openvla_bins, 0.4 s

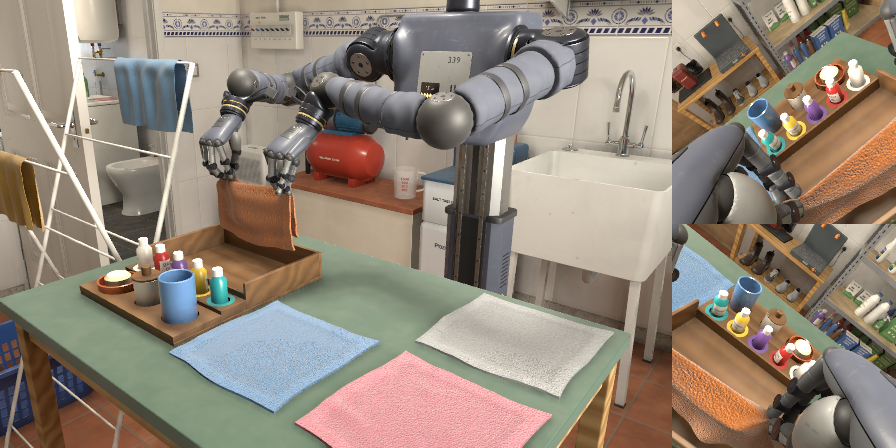R -244 -112 1300, 10 96 27, -55 28 -79, 0, tips 15 37 123, 22 49 125, 4 50 122, -12 50 119, -28 49 109. L -115 -78 1195, -5 92 39, 74 -23 64, 1, tips 16 -31 124, 21 -46 124, 5 -48 122, -12 -47 121, -28 -88 110. Base. Camera 507, -1 -95 -32

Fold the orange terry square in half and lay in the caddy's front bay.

126 143 136 132 129 124 0 128 128 128 128 128 128 128 128 128 128 128 128 128 128 128 127 143 136 133 130 125 0 128 128 128 128 128 128 128 128 128 128 128 128 128 128 128 128 128 128
